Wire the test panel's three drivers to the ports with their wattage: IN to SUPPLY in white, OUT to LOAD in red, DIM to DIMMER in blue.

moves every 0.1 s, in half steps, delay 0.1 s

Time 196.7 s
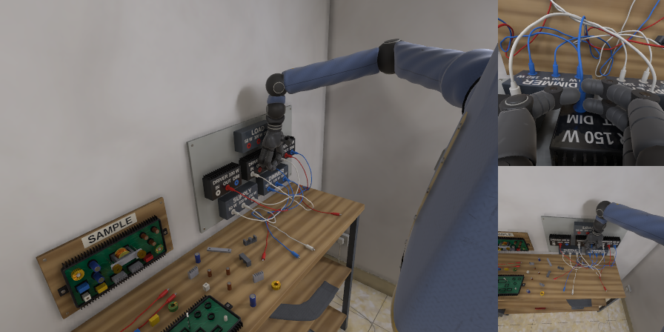C524 R520629549492599507435500424002t500487660i515510661m485514661e630518535

Rt500494499i500508499m500503499
Rt500494500m500503499
Rt500498500i500502500m500502500
hold
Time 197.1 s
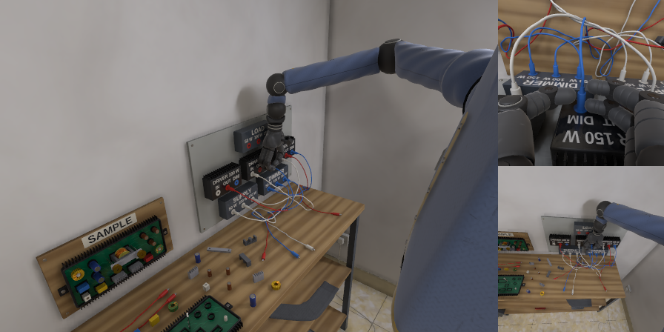C524 R520629549492599507435500424014t500481658i515517660m485517659e630518535

R502492496m500500501
R506482492t500501500e504488499
R513472485500496500500e511472498
R519468474500486500500e521468497
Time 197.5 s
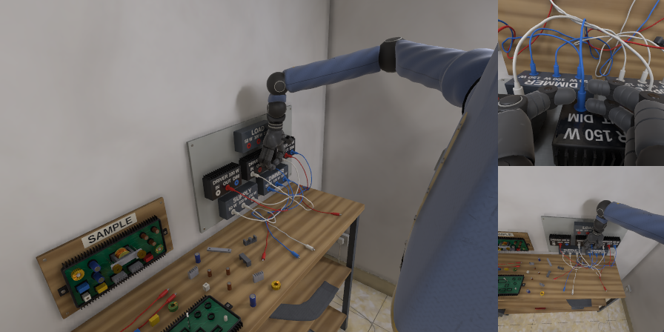C524 R521627548492599507435500424014t500481658i515517660m485517660e631516535

R524468464499472501500
R526470460497456500500
R524472456494442500500
R522476447494432500500
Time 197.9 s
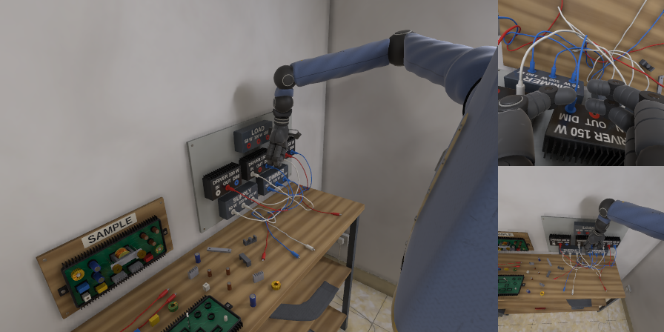C524 R526621541490599504456499410013t500482658i515517660m485517660e638511534

R519478441494426500500e516486496
R514480438493424498500
R509482437494426497500
R505486435494426497500
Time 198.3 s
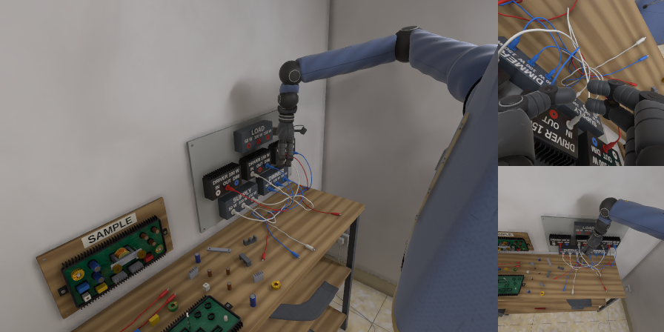C524 R530617527491599493517495402013t500482658i515517660m485517660e642508533

R502488435494426497500
R501492434495426494500e462482500
R498496431495426494500e449478498
R496498430496426493500e443476498
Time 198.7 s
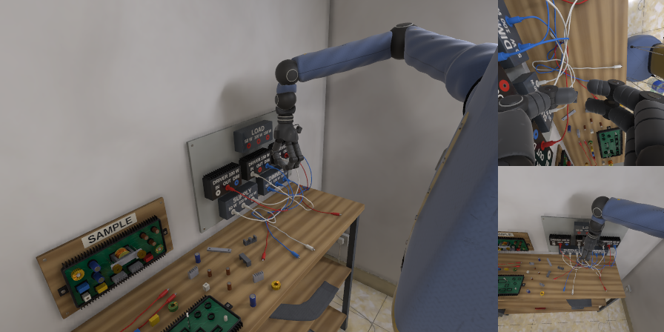C524 R530615515498599488561491421013t500482658i515517660m485517660e637505533

R494500429497426494500e431456490
R491502429497426494500e425452487
R490506427499426493500e420468487
R489510429499428493500e412462481
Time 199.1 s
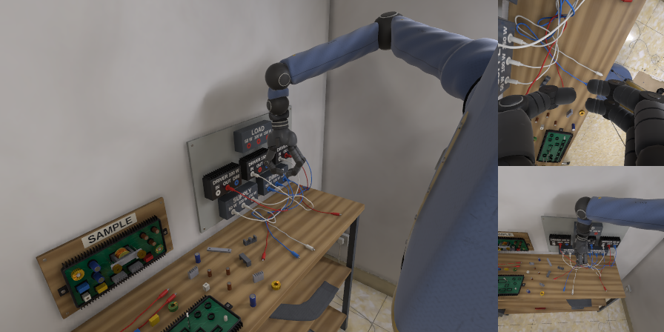C524 R529616500510599488593487466013t500482658i515517660m485517660e622496531

R489512429499428493500e408450474
R490516430500428494500e408460471
R491520435502432493500
R494522443502440496500
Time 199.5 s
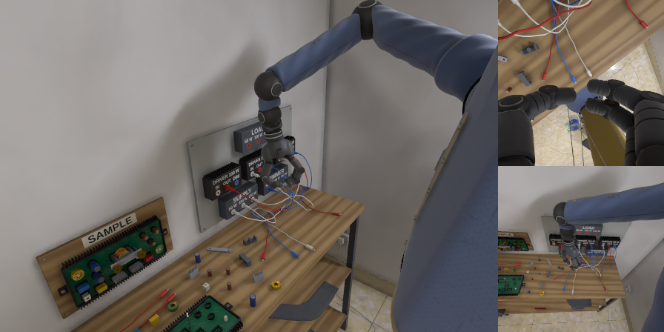C524 R526621484520598497595482525013t500482658i515517660m485517660e597486524

R495524453502450496500
R501524463502460496500
R504520475501470499500
R503514483500478500500
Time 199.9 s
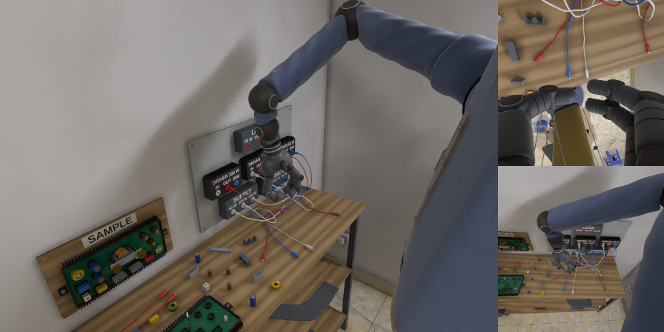C524 R526626477522597504583479552013t500482658i515517660m485517660e587487522

R506508489500486500500
R503504494
hold
hold
